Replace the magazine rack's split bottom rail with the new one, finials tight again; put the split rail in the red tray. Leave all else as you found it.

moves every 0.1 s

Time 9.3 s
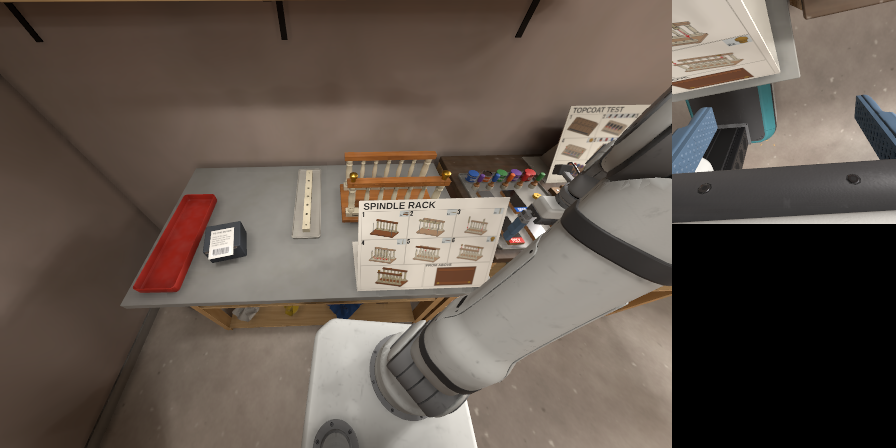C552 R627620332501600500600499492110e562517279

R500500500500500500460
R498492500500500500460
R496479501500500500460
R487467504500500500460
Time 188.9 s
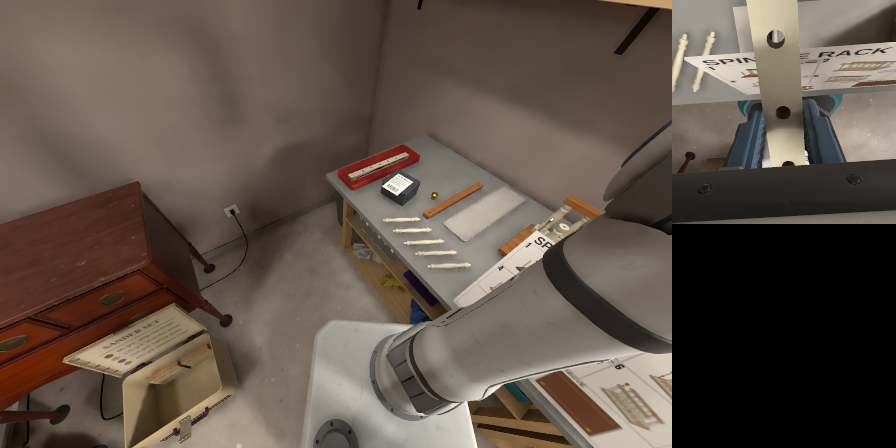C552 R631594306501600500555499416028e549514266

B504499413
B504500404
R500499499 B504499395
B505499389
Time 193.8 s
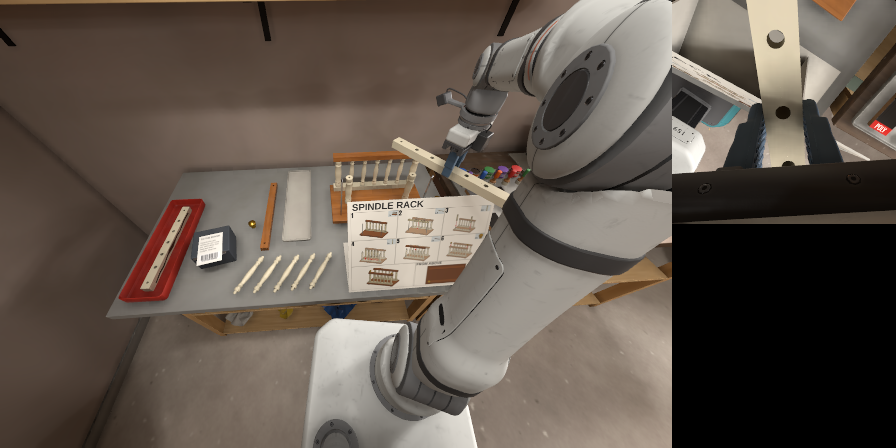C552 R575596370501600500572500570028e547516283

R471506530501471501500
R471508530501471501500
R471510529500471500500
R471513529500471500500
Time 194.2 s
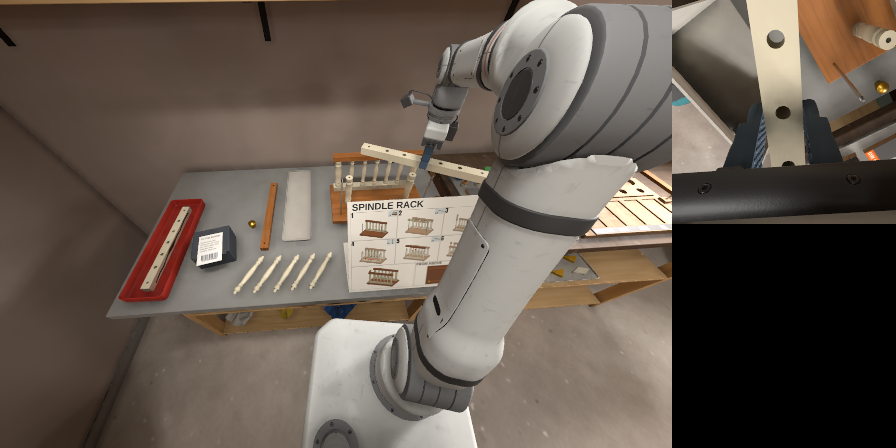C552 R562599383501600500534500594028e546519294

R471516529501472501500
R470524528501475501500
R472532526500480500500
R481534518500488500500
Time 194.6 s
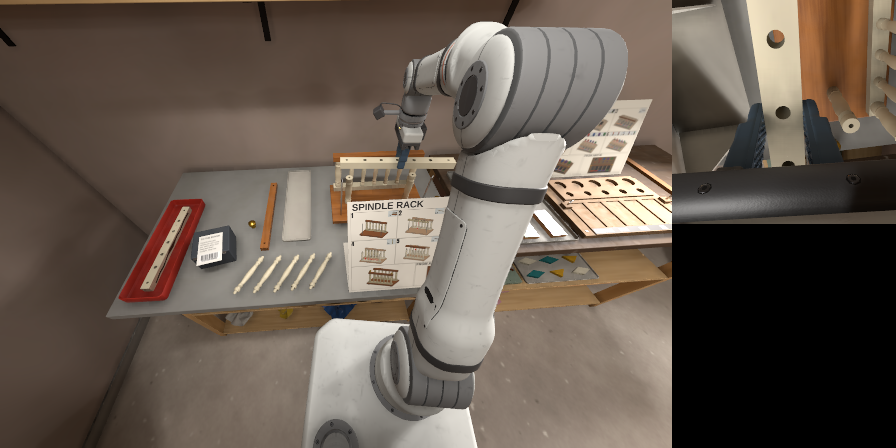C552 R549610396501600500497500600028e543524306

R492530507
R499517500
R500505499501500500500
hold
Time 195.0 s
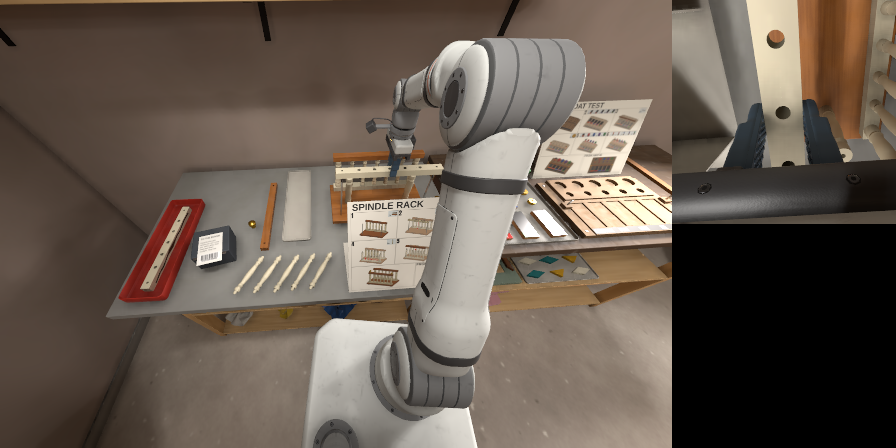C552 R547619398500600500493500600028e543526310

hold
hold
hold
R500502500
R500506500
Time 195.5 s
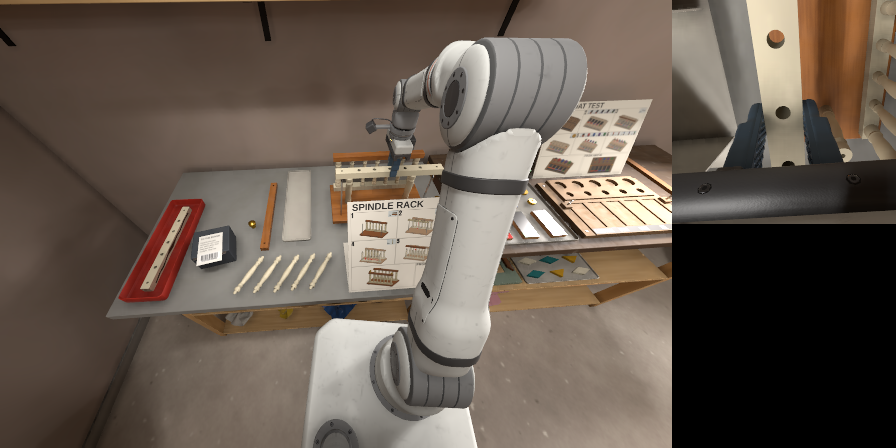C552 R547619397500600501493499600028e543526310

R500508500
R500508500
R500506500
R500504500
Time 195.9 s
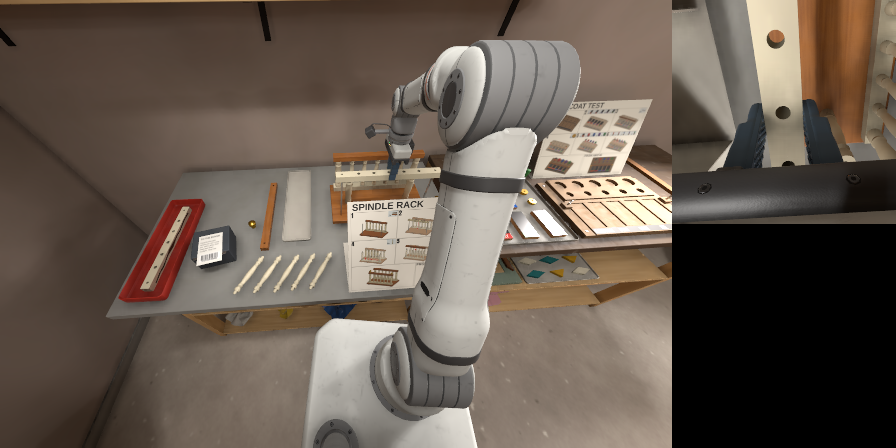C552 R547622398500600501493499600028e543527311

R500502500
hold
hold
R500503500
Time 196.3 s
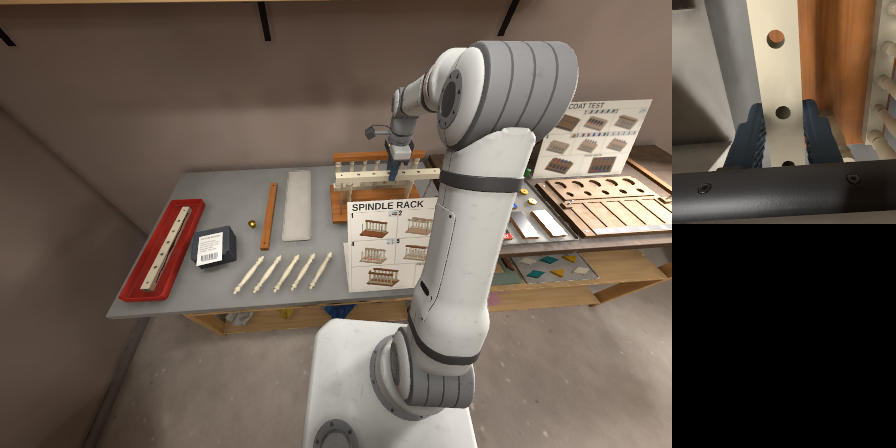C552 R547623398500600501493499600028e543527312

R500506499
R500506499
R500504500
R500504500499500500500
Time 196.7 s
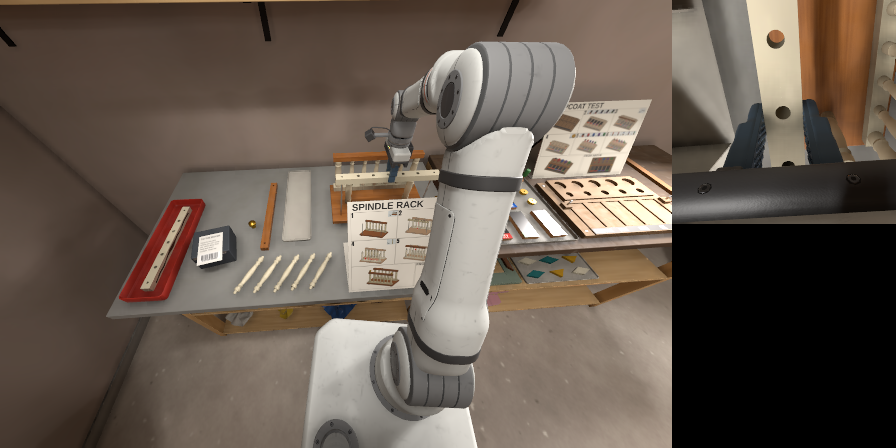C552 R547625398500600501493499600028e543527313

hold
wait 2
R500503501
hold
R499503500
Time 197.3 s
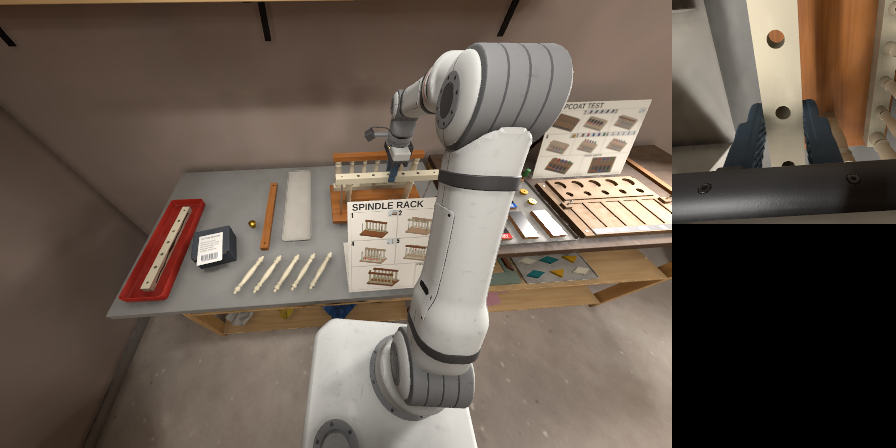C552 R547625398500600500493500600028e543527313

hold
R499503499
R500503499
hold
R501503499
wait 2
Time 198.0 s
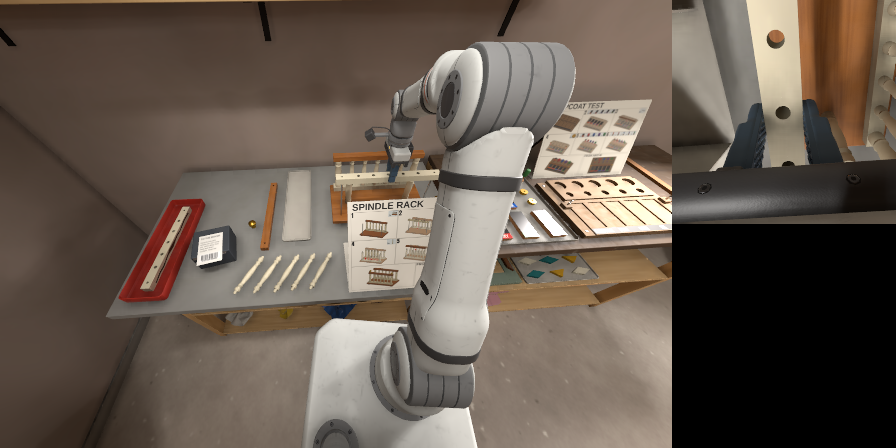C552 R547625398500600501493499600028e543527313

R501503500
hold
R500504500
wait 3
R500503501500499500500
R499503501500500500500
hold
R499503499
R499503498500499500500
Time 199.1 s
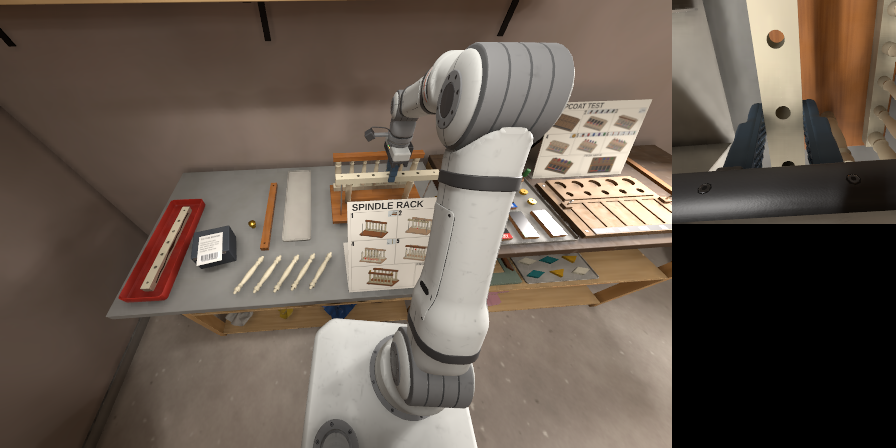C552 R547625398500600501493499600028e543527313

R499503498499500500500
R500503498499501500500
R501503498499500500500
R502503499
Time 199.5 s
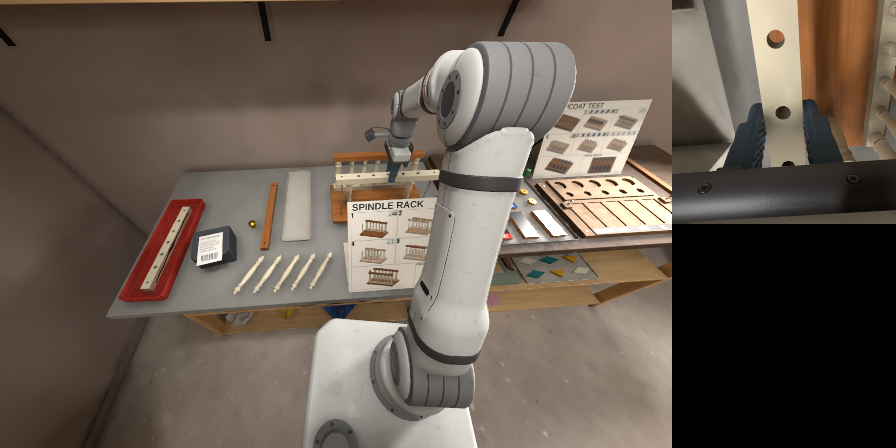C552 R547625398500600501493499600028e543527312

R502503500
R502502501500501500500
R500500500
R499500499500500499500
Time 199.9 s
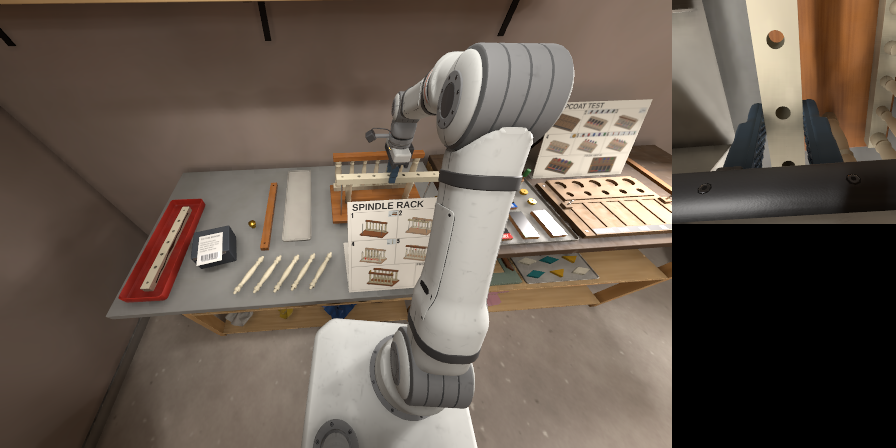C552 R547626398500600500493500600028e543527313

hold
R499500500500500500500
hold
R500499500
R500501500
R500512500
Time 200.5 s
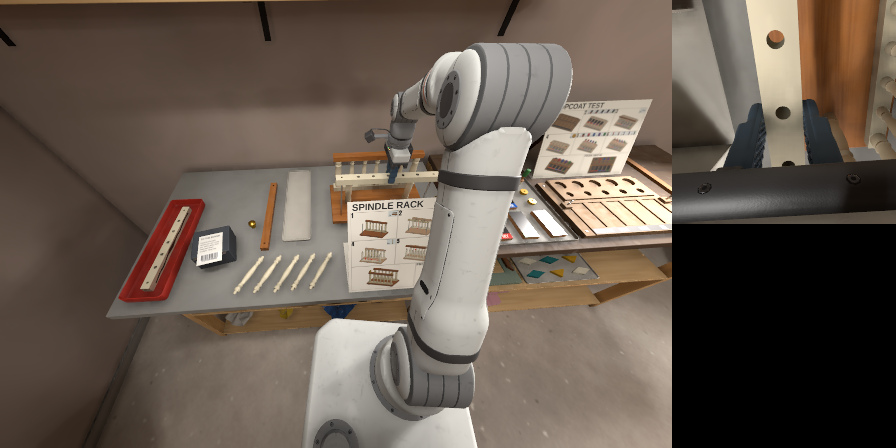C552 R547626398500600500493500600028e543528313

R500524500
R500535500
R500540500
R500542500
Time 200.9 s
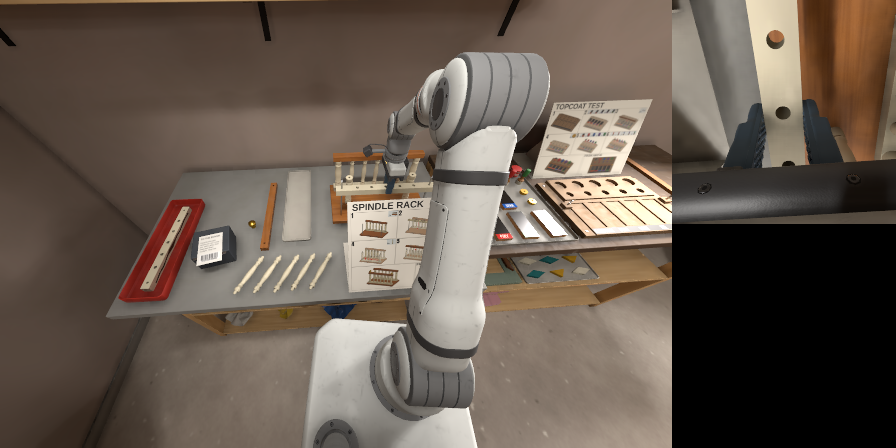C552 R547640398500600500493500600028e543531319

R500543499
R500543499
R500541500
R500535500500499500500
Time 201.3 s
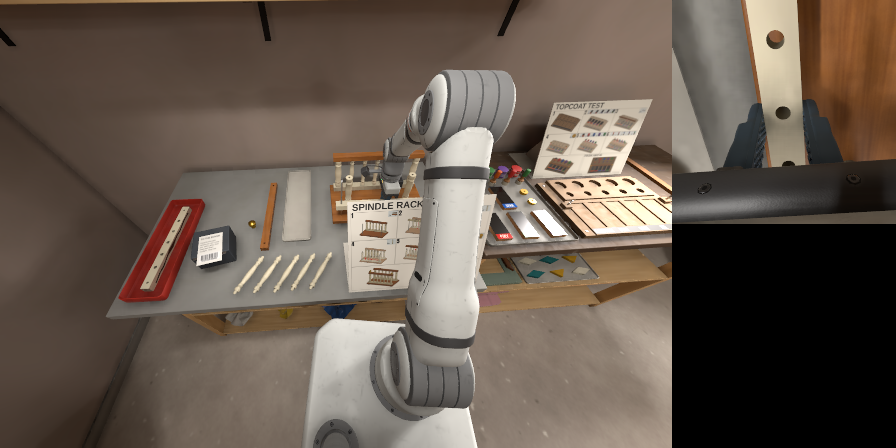C552 R547659398500600500493500600028e543538328

R500528500
R500517499
R500508500
R500503500
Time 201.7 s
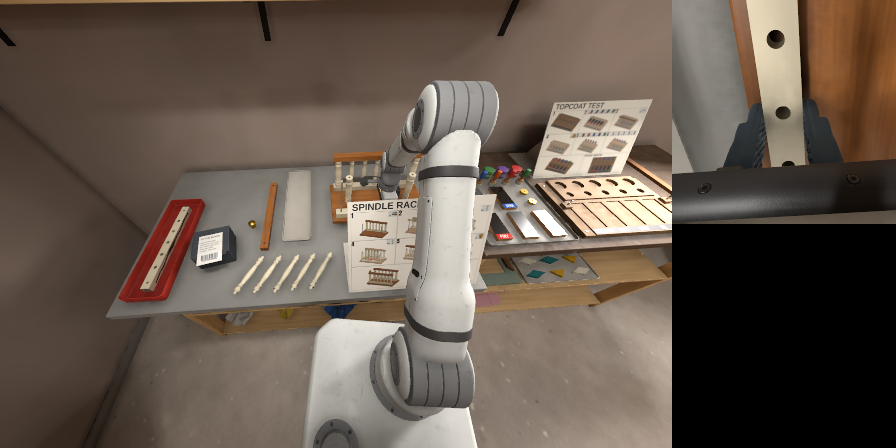C552 R547668398501600500492500600028e543542332

hold
hold
R500500500500500500500
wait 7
R500500500500500500516
hold
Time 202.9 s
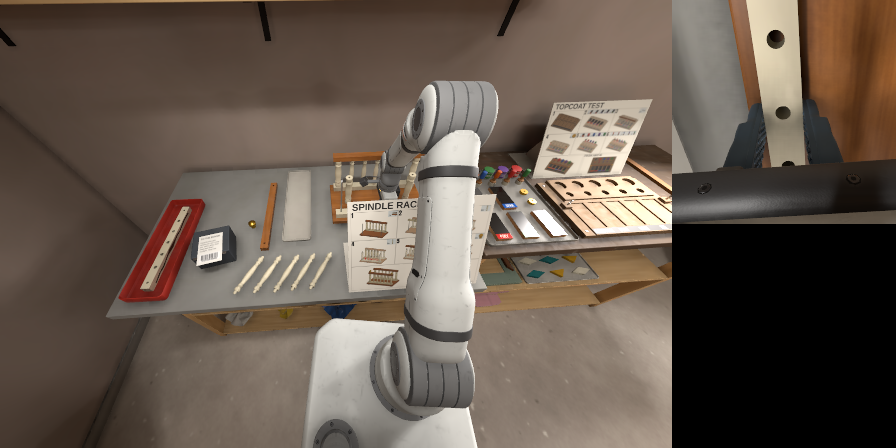C552 R547668398501600500492500600028e543542332

hold
hold
hold
hold
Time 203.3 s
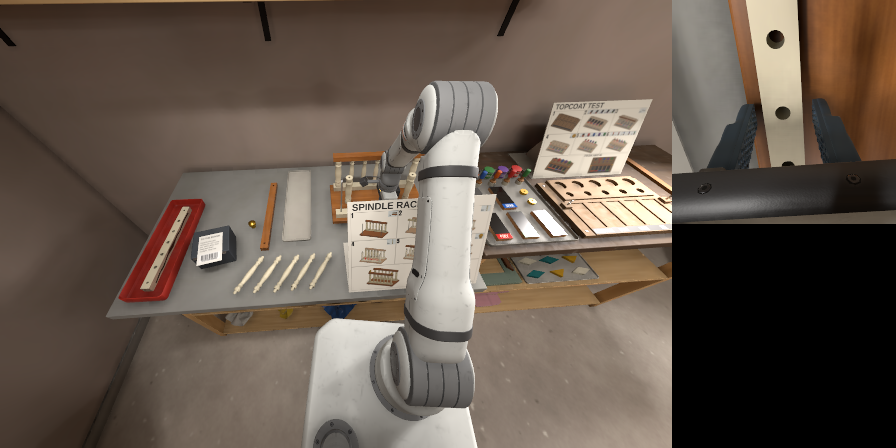C552 R547668398501600500492500600044e543542332

R500495500
R500479500
R499463500500503501500
R496455502500512501500
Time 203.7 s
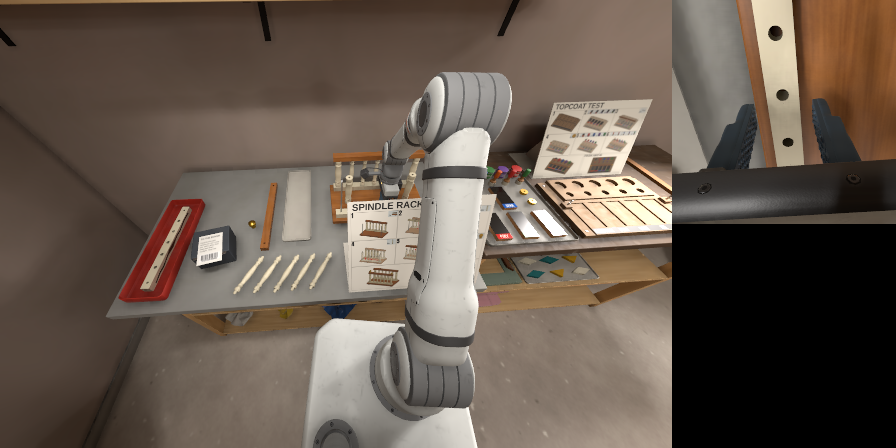C552 R546657398500600500497500600044e543538328

R492456505500522500500
R487461509500530500500
R484465511499535500500
R480469513499537500500
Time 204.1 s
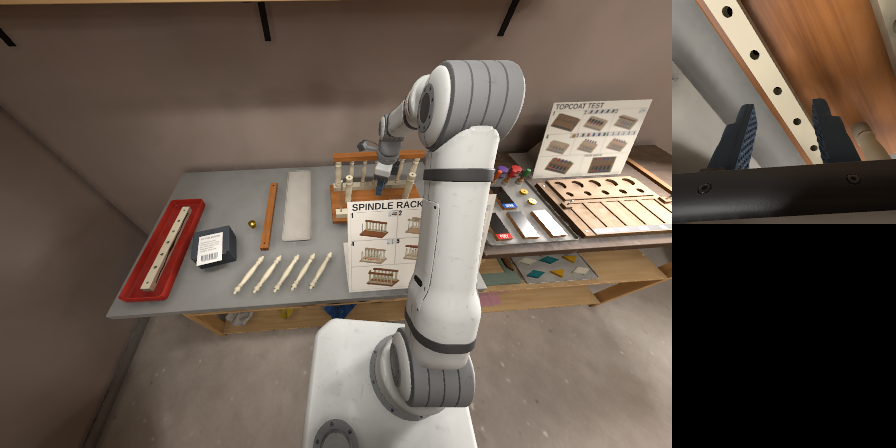C552 R540640402500600500542500591044e541533322

R478472514500537500500
R475473513500537500500
R473475511500537500500
R469480511500537500500
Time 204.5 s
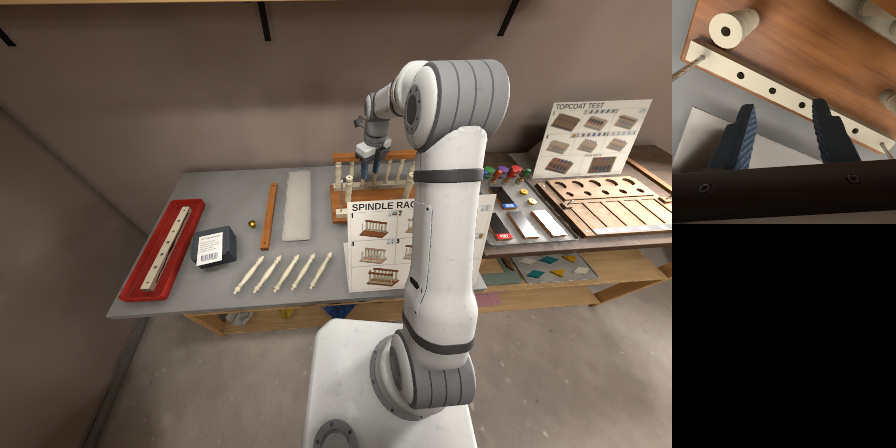C552 R529628407501600500584499555044e536533321

R467486511500536500500
R466497512500534501500
R468507511500529501500
R478515507500518500500
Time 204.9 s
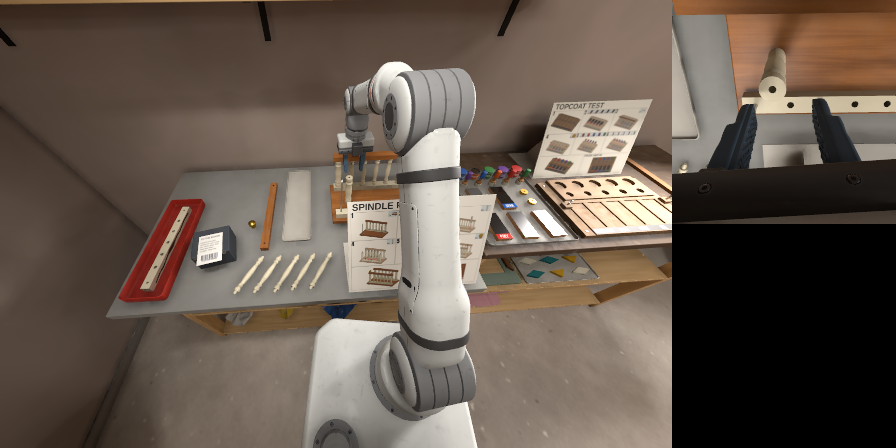C552 R515629412500600500599500511044e530537325

R489517504501508500500
R497511501501503500500
hold
hold
hold
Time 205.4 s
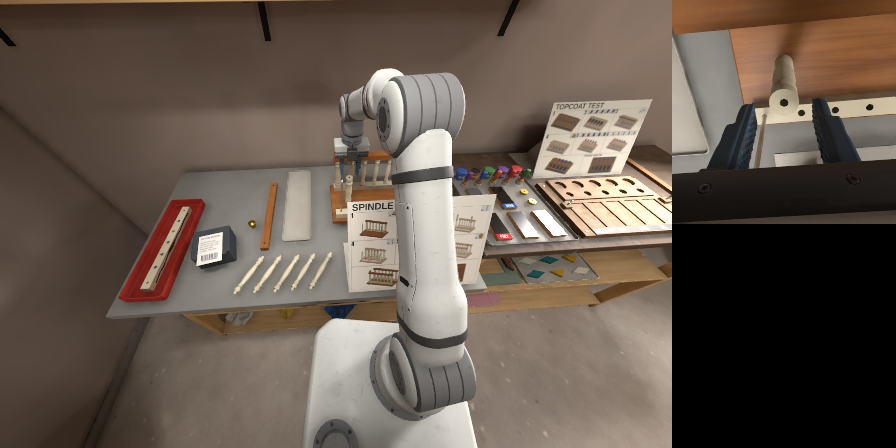C552 R513632413500600501600499507044e529539327

hold
R500514500
R500527500
R499533501
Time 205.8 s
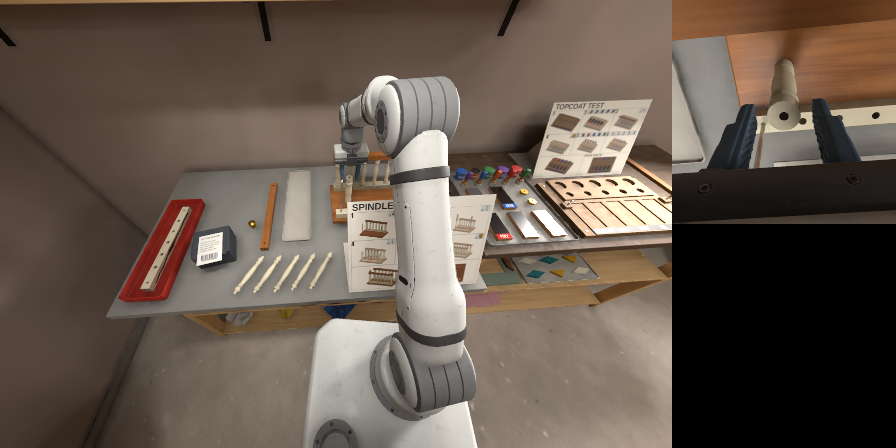C552 R513640413500600501600500507044e528540329

R500530500
R500519500
R500509500
hold
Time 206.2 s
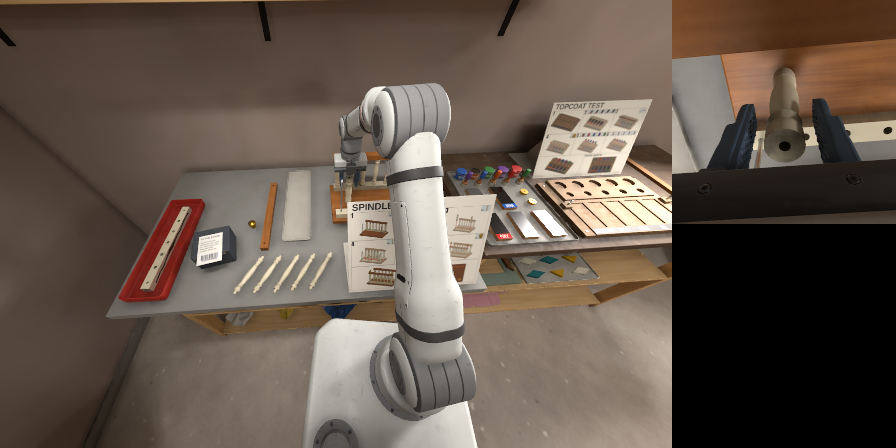C552 R513647413500600501600500507044e528543332

hold
R500499500500500500460
R500500500500500500460
R500500500500500500460
R500500499500500500462
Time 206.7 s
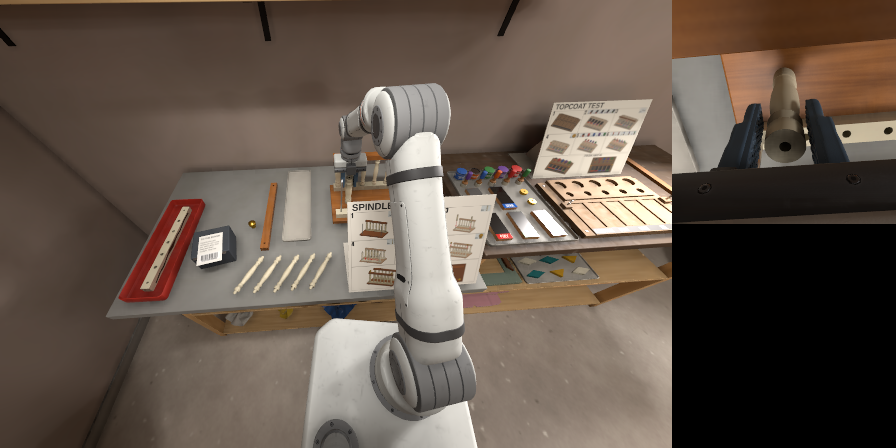C552 R513647413500600501600500507029e528543332

hold
hold
hold
hold
R500490500
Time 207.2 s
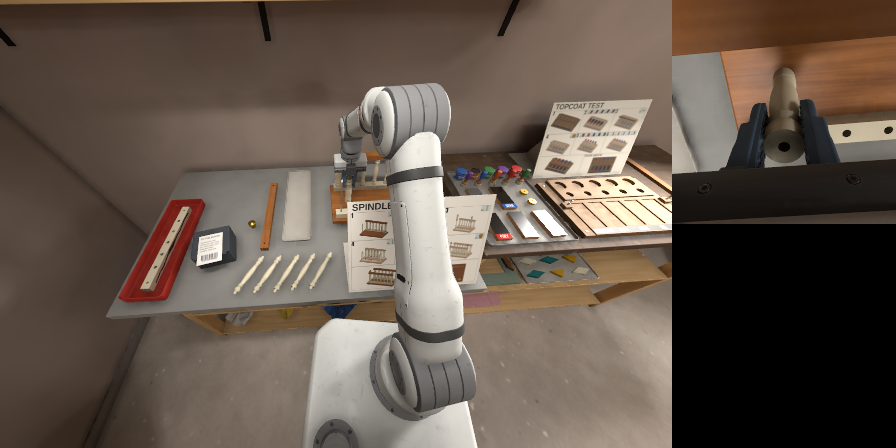C552 R513647413500600501600500507025e528543332

R500478500
R500461499
R499449499
R498441498
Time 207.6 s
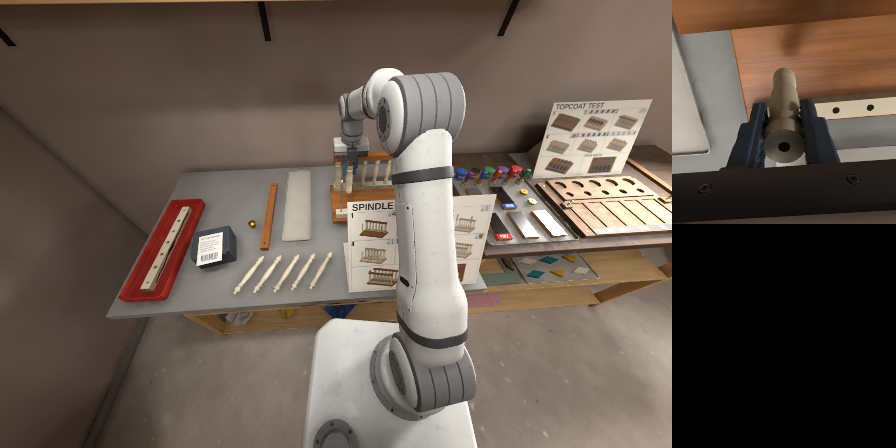C552 R513629413500600501600500507025e528538327

R497439496499500500500
R495439494
R494441490
R491446480
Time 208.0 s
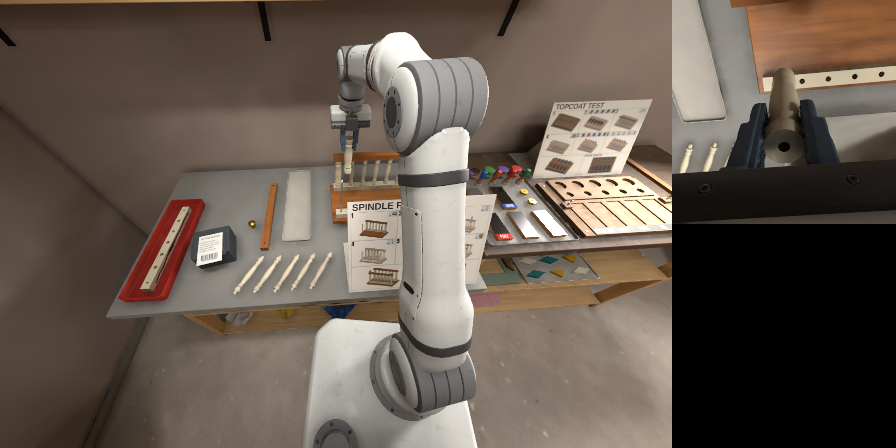C552 R511603409500600500600500507025e529532319

R489455472
R489474469
R491494471
R494511480
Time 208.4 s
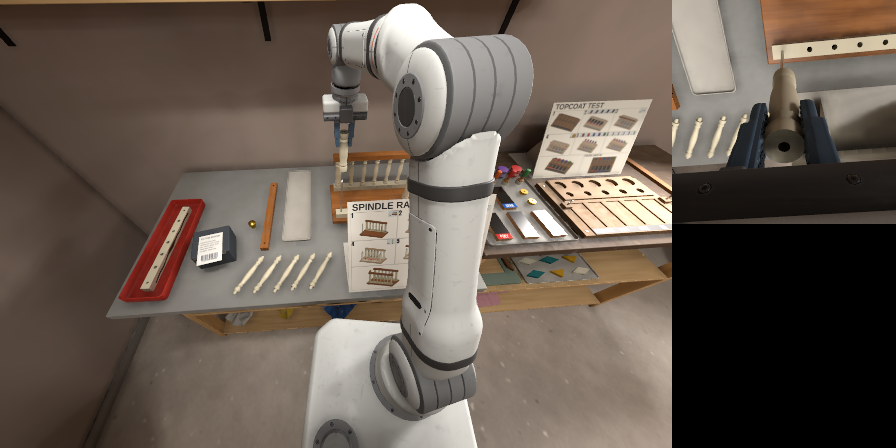C552 R506594396500600501600499507025e529525307

R498518490
R500513497
R500504499
hold
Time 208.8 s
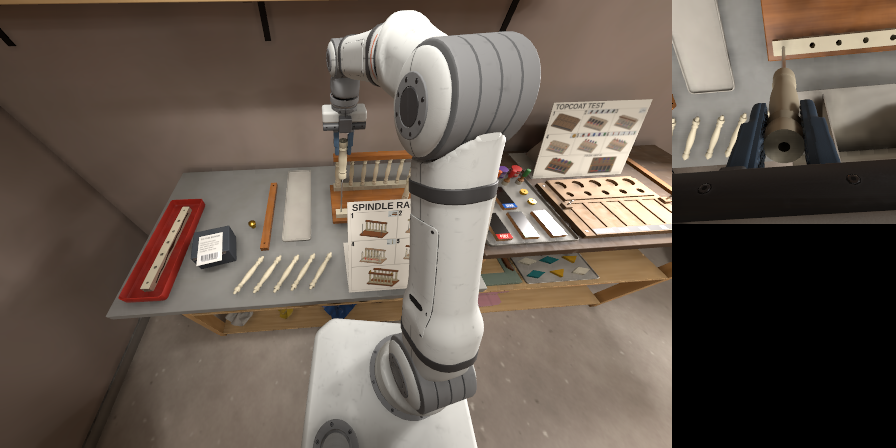C552 R506599395500600500600500507025e529524306

hold
R500500501
R500502501
R499504500
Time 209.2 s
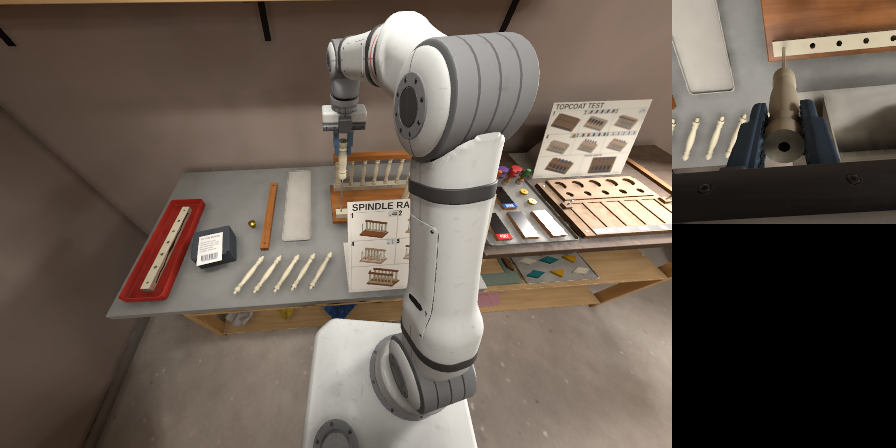C552 R506599395500600500600500507025e529524306

R499506500
R500506500
R500505500
R500505500
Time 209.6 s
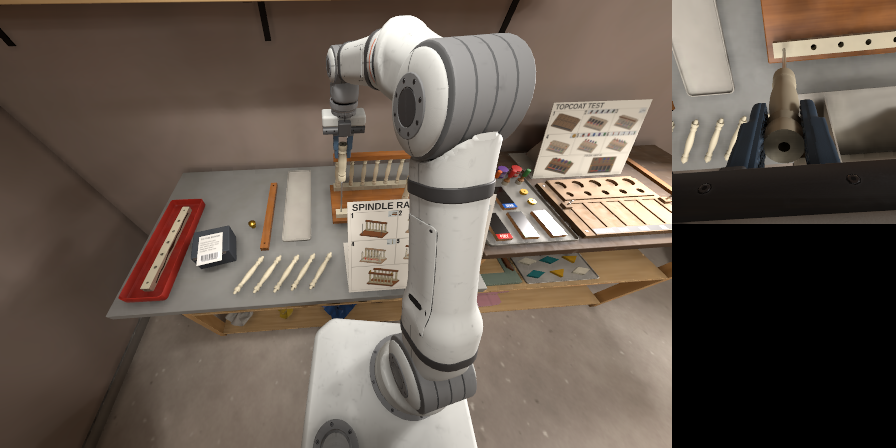C552 R506602395500600500600500507025e529525306

R500506500
R500506500
R500505500
R500505500
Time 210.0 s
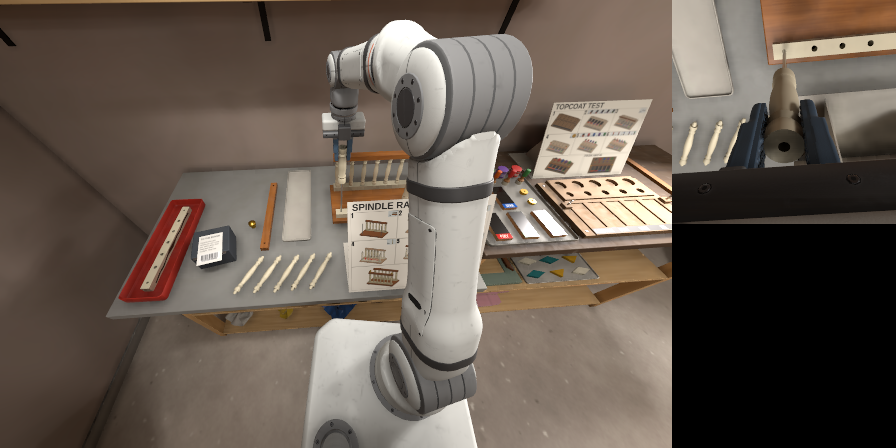C552 R506604395500600500600500507025e529525307

R500505500
R500505500
hold
hold
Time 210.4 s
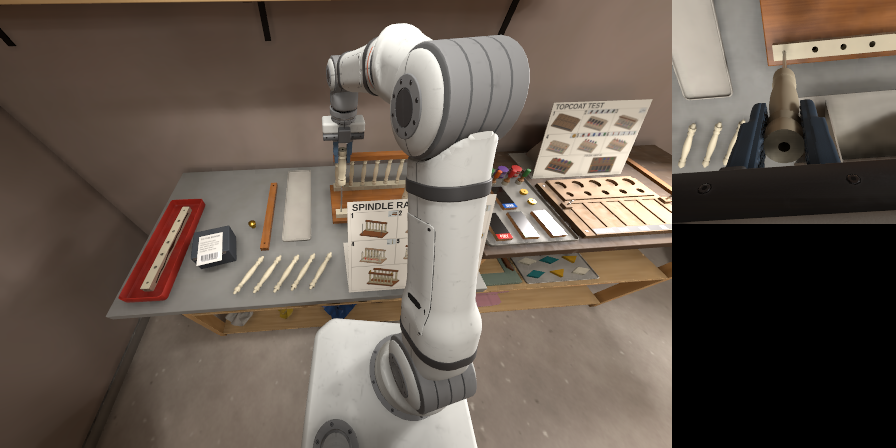C552 R506606395500600500600500507025e529525307

hold
R500514500
R500529500
R500539500
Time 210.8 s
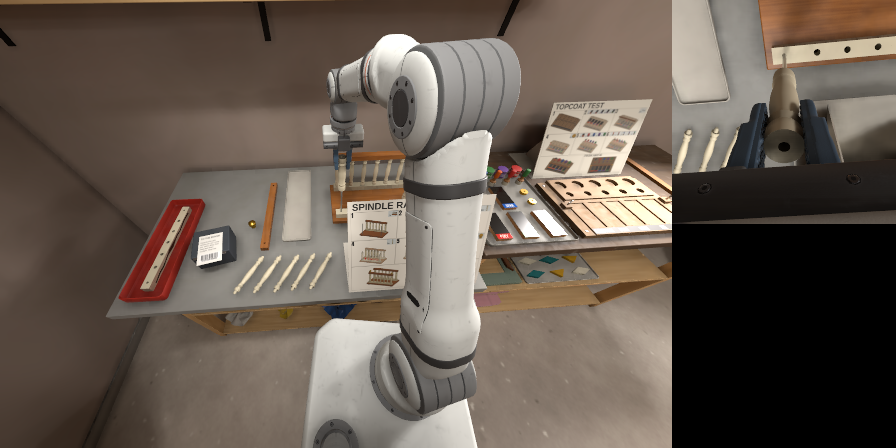C552 R506614395500600500600500507025e528526309

R500543500
R500546500
R500546500
R500540500
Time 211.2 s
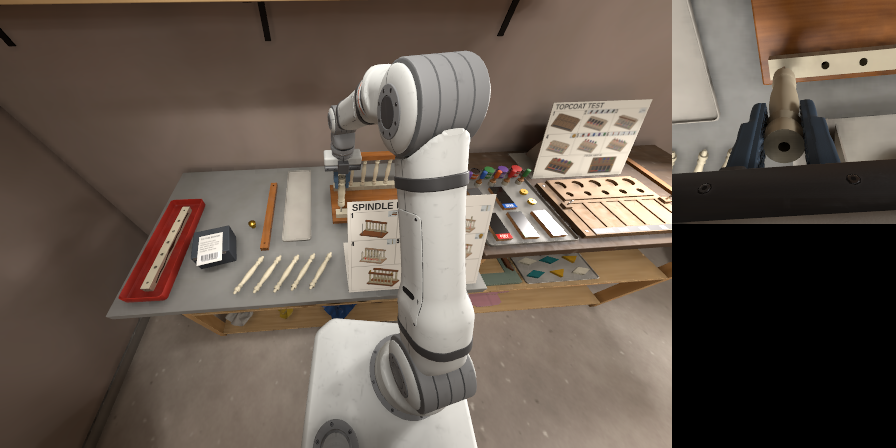C552 R506634395500600500600500507025e526530315

R500532500
R500520500
R500510500
hold
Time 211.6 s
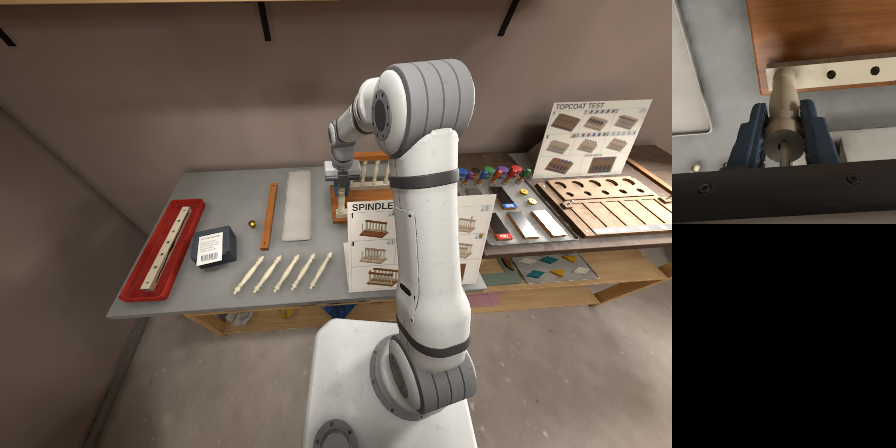C552 R506642395500600500600500507025e525533319

hold
hold
R500501500500500500517
hold
hold
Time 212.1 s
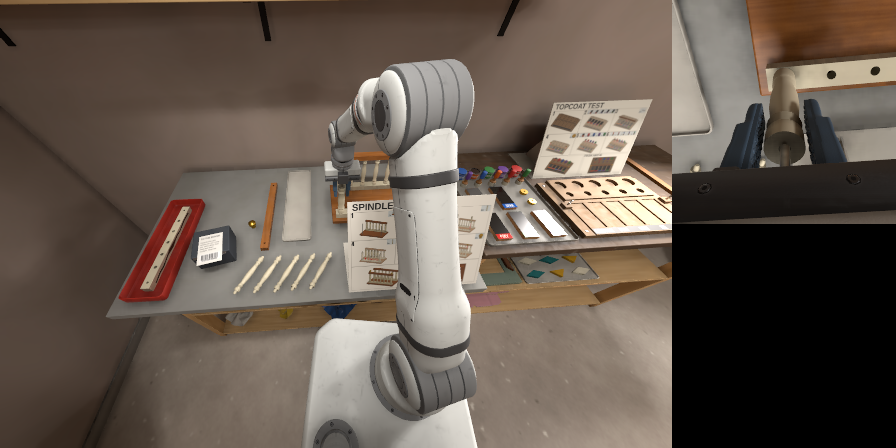C552 R506642395500600500600500507035e525533319

hold
hold
hold
R500493500
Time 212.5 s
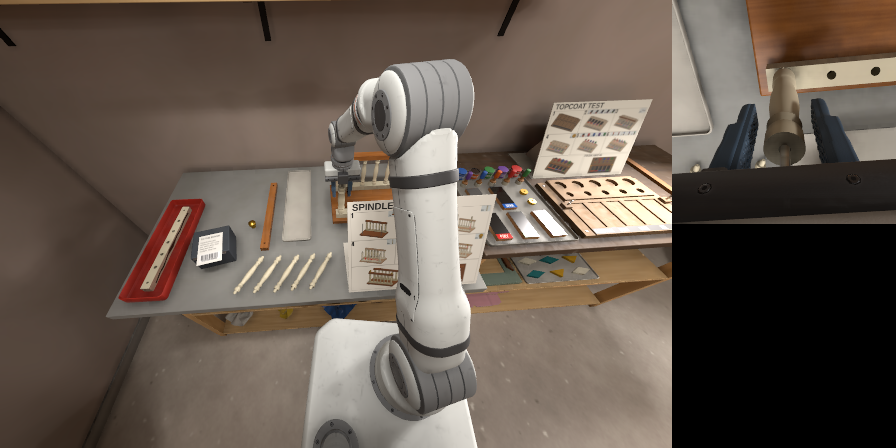C552 R506642395500600500600500507042e525533319

R500483500
R500470499
R500459499
R500456500
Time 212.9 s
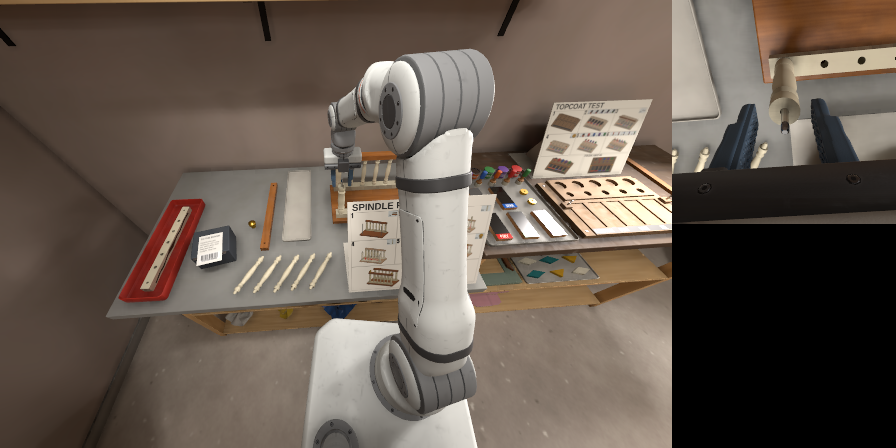C552 R506628395500600500600500507042e527529314

R500461500
R505470502
R513478505
R527487510
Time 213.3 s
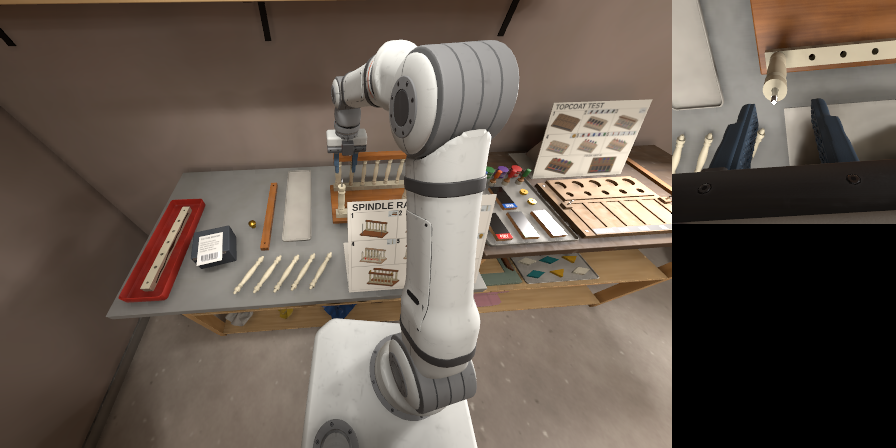C552 R510615397500600500600500507042e529527310

R543495515
R554502517
R558506517
R558509517
